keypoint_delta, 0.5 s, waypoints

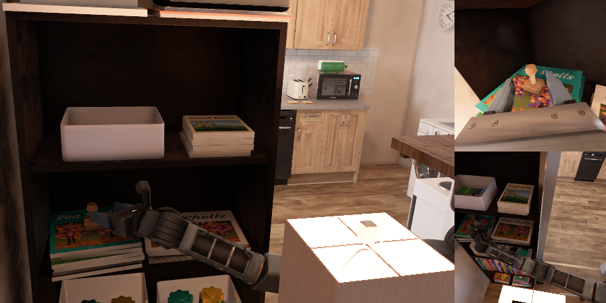R -286 523 1082, -79 12 60, 61 -2 79, 60. Camera 659, 1 30 95, 100 -5 0

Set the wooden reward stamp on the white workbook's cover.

R455510553493498479481498487
